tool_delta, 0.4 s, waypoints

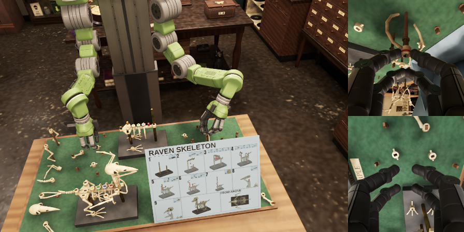R -396 846 736, 0 100 0, -11 0 99, 19, tips 18 -17 147, 18 17 147, -18 17 147, -18 -18 146. L 112 840 785, -43 84 -33, 61 0 -79, 10, tips 18 13 145, 18 -13 146, -18 -6 146, -18 4 146. Base. Camera 979, -3 69 73, 100 4 0

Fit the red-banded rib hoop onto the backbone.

R500500500500500500499t500501499i500500500m500500500r500500500 L359437498500500500490t500482491i500527486m500528483r500472482 B500500500
